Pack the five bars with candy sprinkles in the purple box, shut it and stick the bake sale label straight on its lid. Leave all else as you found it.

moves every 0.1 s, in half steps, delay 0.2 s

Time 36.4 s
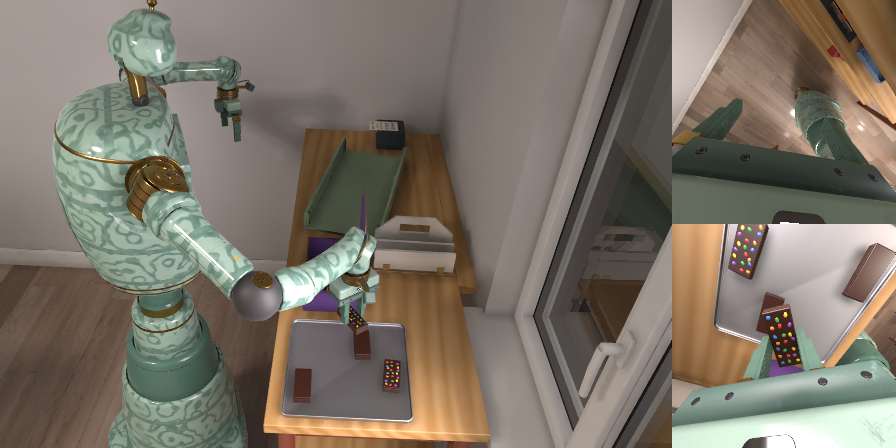C537 R517758493502600500420501441034e469691438 L421735680500600500548500412110e348686678

R475504601499454503500
R494510607501460502500e552524577
R500514606501464502500
R503514607500464500500
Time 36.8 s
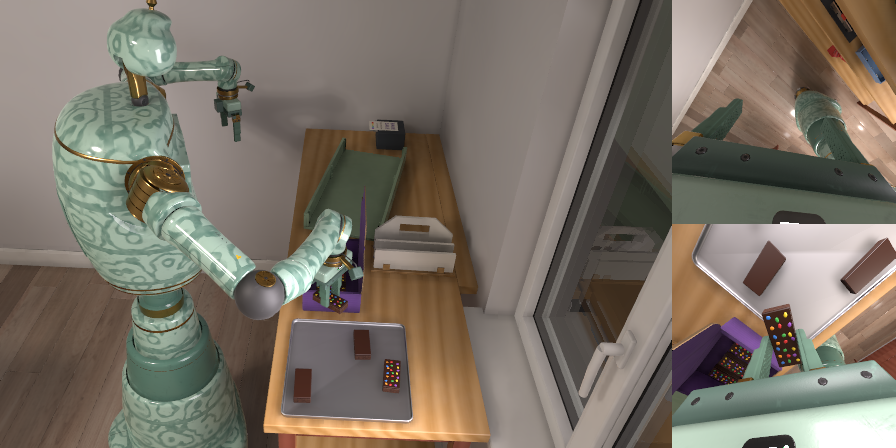C537 R506756508501600500446500416034e473693443 L421735680500600500548500412110e348686678

R503514607500466500500
R502514606502466499500
R500512606502466499500
R503516603502466499500
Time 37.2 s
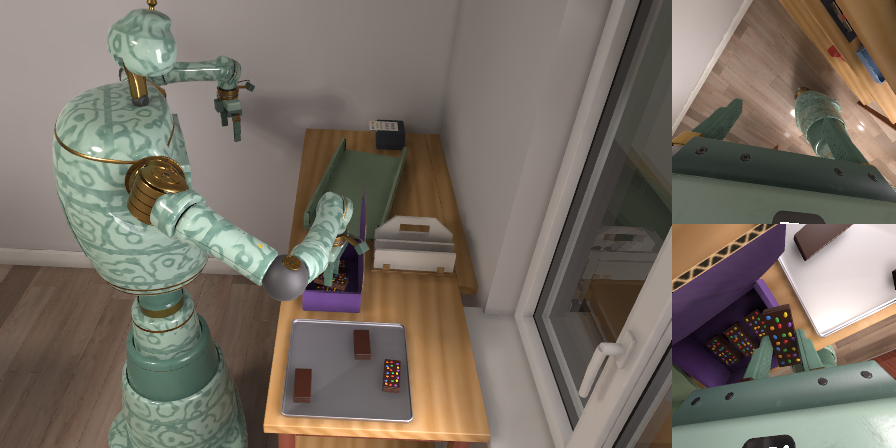C537 R507759530500600499470499405034e483698462 L421735680500600500548500412110e349686678

R503524598502468499500
R501536572502476499500
R499544536
R500538509
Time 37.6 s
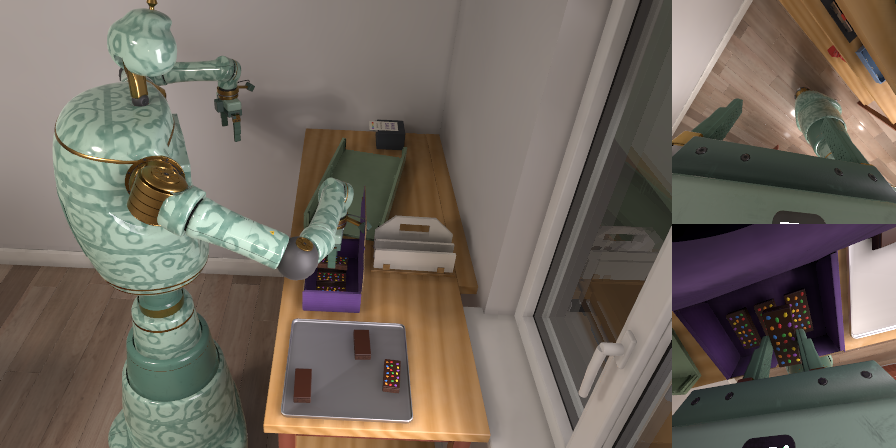C537 R507762550500600500491500400034e487702482 L421735680500600500548500412110e349686678

R501520497500500500500
hold
hold
R501514497502500499500
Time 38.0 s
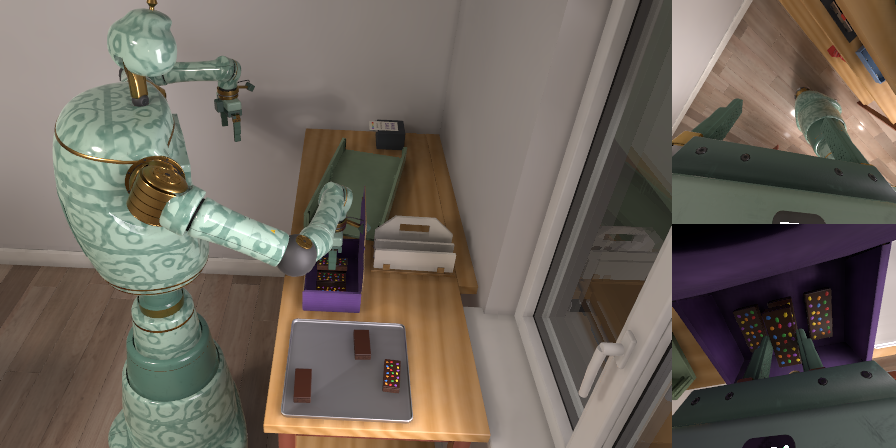C537 R507770557500600500499500400034e486706488 L421734680500600500548500412110e348686678

R500528496
R500534496
R502530499
R500524500
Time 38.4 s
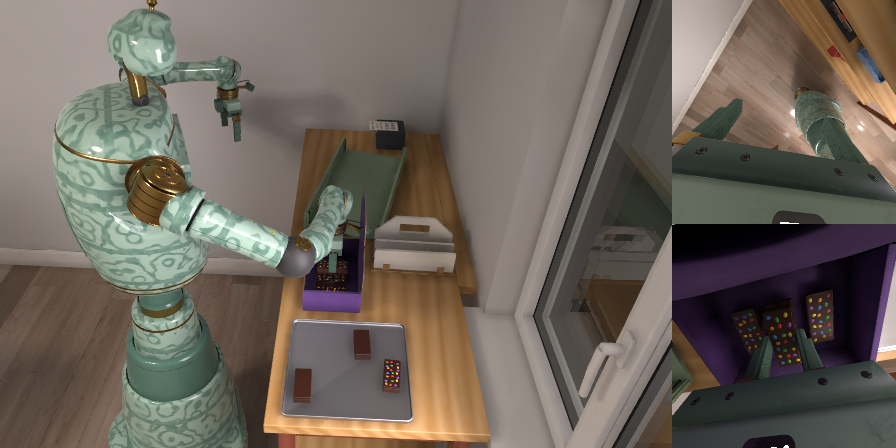C537 R508773557500600500499500400034e485708488 L421735680500600500548500412110e348686678

R499518498
R497510499
hold
hold
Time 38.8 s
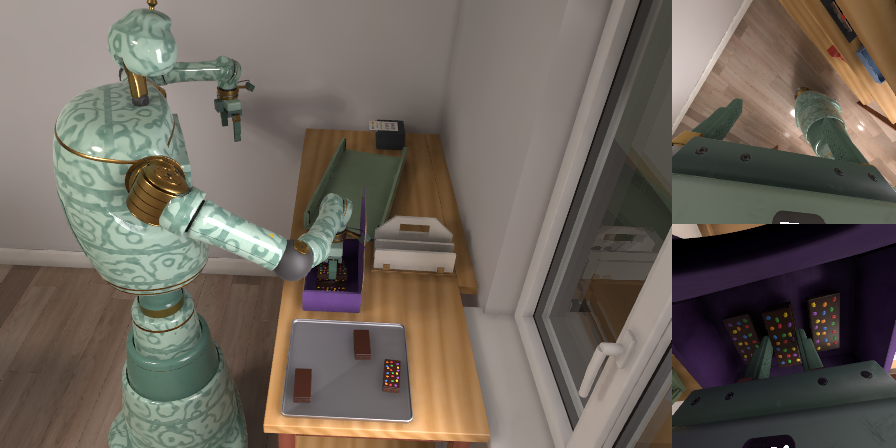C537 R508778556500600500499500400034e483710488 L421735680500600500548500412110e348686678

R500500500
R500500500500500500516
hold
hold
hold
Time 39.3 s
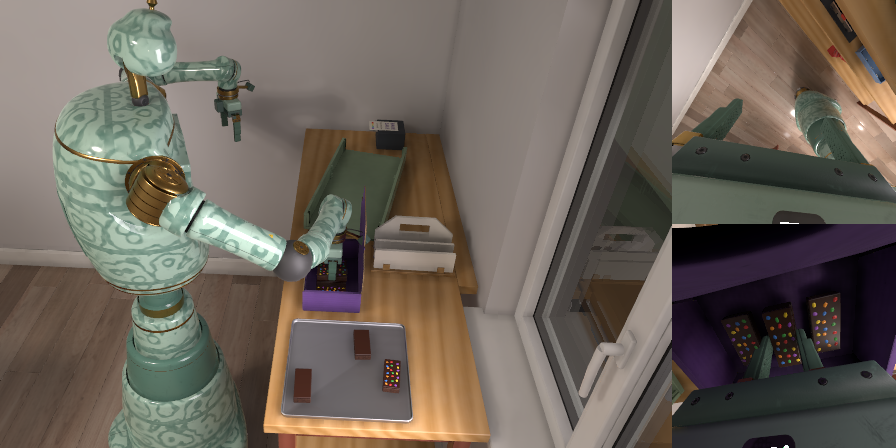C537 R508779556500600500499500400034e483711489 L421735680500600500548500412110e348686678

R500496500
R499476498
R500450496500498500500
R499428480500492500500
R498422459500484500500
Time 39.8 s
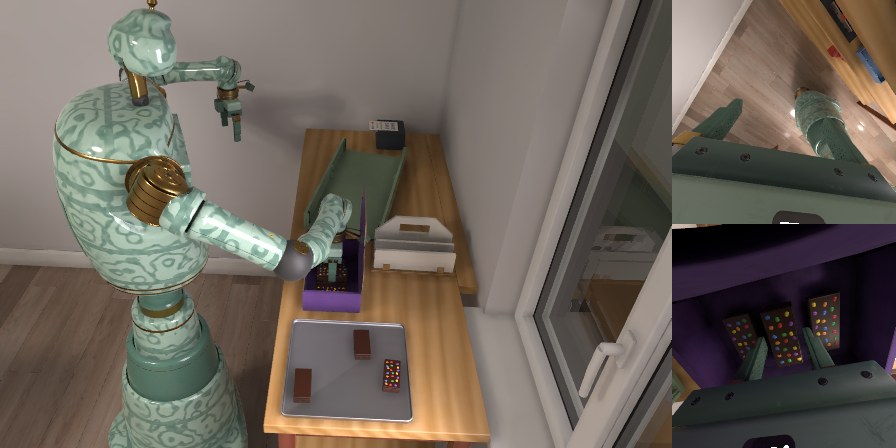C537 R508778556500600500499500400050e484710488 L421735680500600500548500412110e348686678

R497438428500472500500
R496462404500460500500
R498476390498454501500
R501482386498452501500e470488401
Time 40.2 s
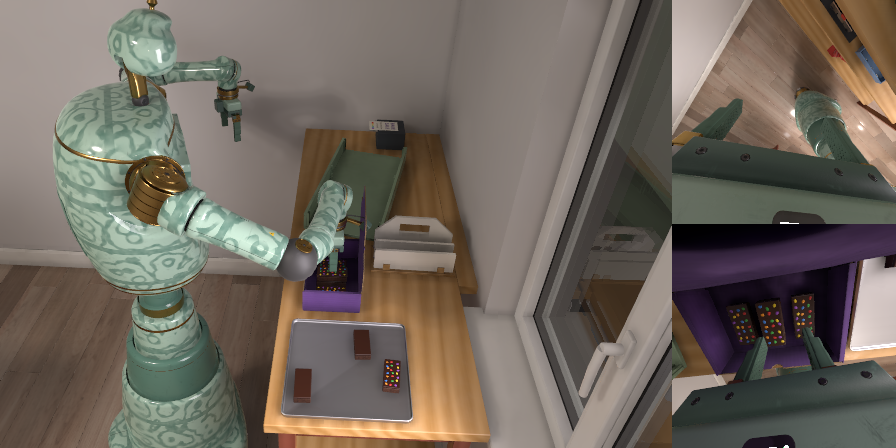C537 R507763548501600501511500401050e486703478 L421735680500600500548500412110e348686678

R508486387498450501500
R518492389498450501500
R533500393500450500500
R544506397500450500500
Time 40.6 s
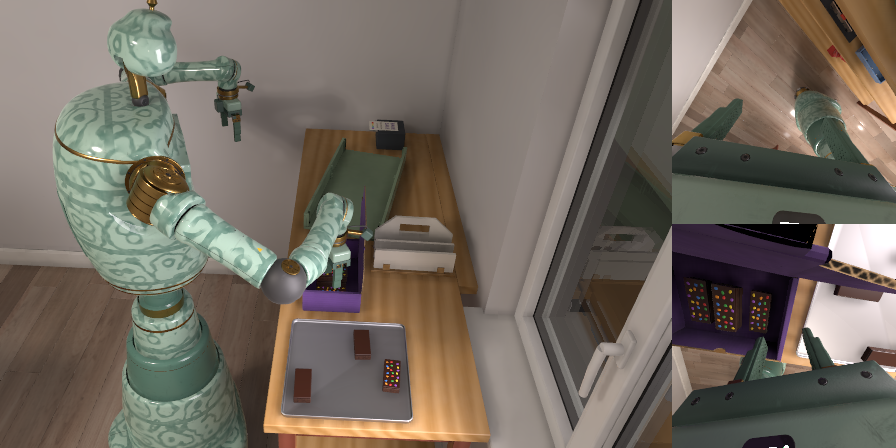C537 R508759526501600501544500410050e480700457 L421735680500600500548500412110e348686678

R555512403498450501500
R563514410498450501500
R569520416500452500500
R572522419499454498500
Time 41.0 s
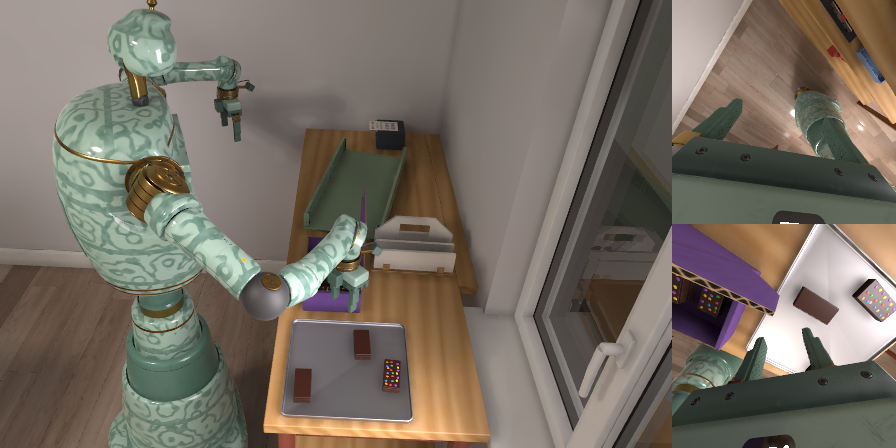C537 R516760504500600501573500431050e473697445 L421735680500600500548500412110e348686678

R573522421499454498500
R575522420501452497500
R573524421501454497500
R567526428499458498500
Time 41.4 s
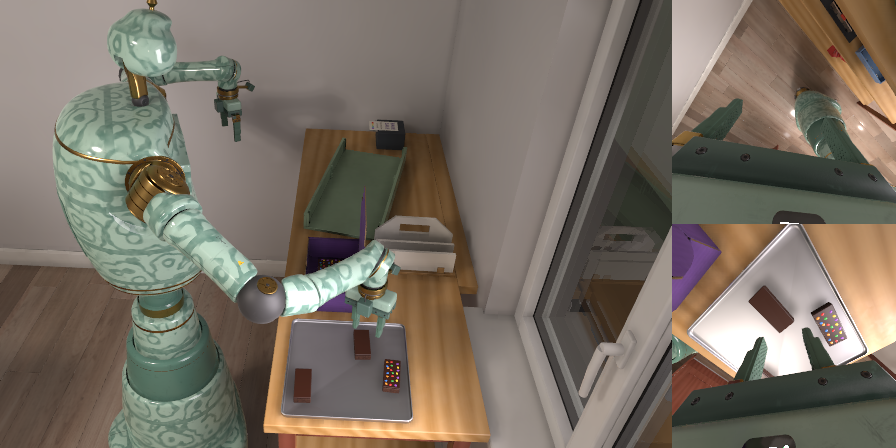C537 R531764486500600500591501460050e472698444 L421735680500600500548500412110e348686678

R546534452498470496500
R525538477498484496500
R507526492
R502510499
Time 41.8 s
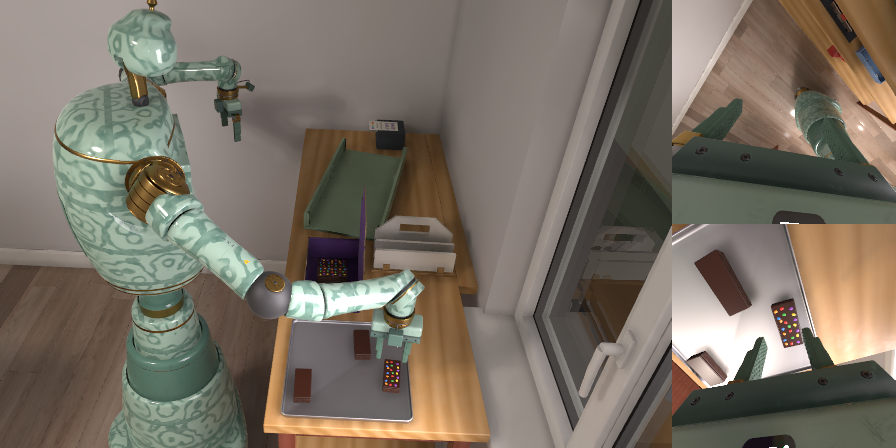C537 R544770472499600501599501487050e475701450 L421735680500600500548500412110e348686678

hold
hold
R499516503
R499532503
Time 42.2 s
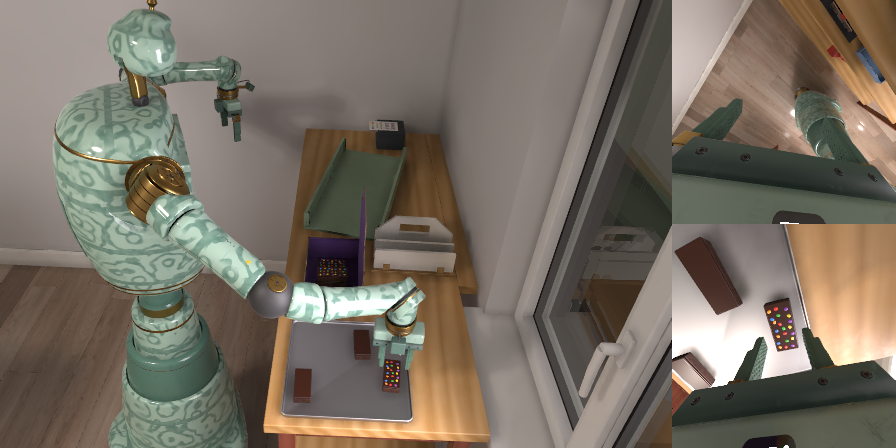C537 R545774471500600500599500490050e476702452 L421735680500600500548500412110e348686678

R499536503
R499532503
R499528503
R500524500
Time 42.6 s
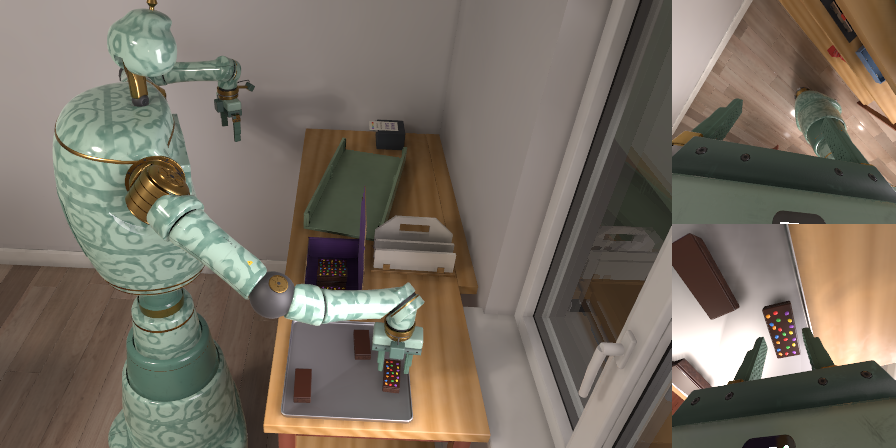C537 R545779471500600500599500490050e476704454 L421735680500600500548500412110e348686678

R499514498498500501500
R500506500
hold
hold
